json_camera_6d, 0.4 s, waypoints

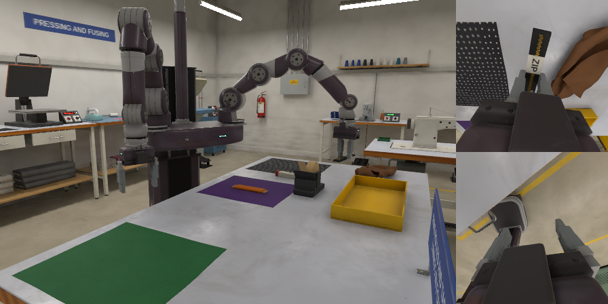R -282 106 1000, 0 98 19, -80 11 -59, 94. L 494 14 1340, 0 98 18, 75 12 -65, 28. Base. Camera 1195, 0 -98 -19
{"right": {"position": [-0.282, 0.106, 1.000], "rotation": [0.597, 0.152, -0.787, -0.802, 0.111, -0.587], "gripper": 0.094}, "left": {"position": [0.494, 0.014, 1.340], "rotation": [0.663, -0.136, 0.736, 0.748, 0.120, -0.652], "gripper": 0.028}, "base": [0.000, 0.000, 0.000]}

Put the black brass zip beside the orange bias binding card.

{"right": {"position": [-0.282, 0.106, 0.999], "rotation": [0.597, 0.151, -0.788, -0.802, 0.112, -0.587], "gripper": 0.094}, "left": {"position": [0.352, 0.005, 1.287], "rotation": [0.929, -0.058, 0.366, 0.370, 0.173, -0.913], "gripper": 0.025}, "base": [0.000, 0.000, 0.000]}
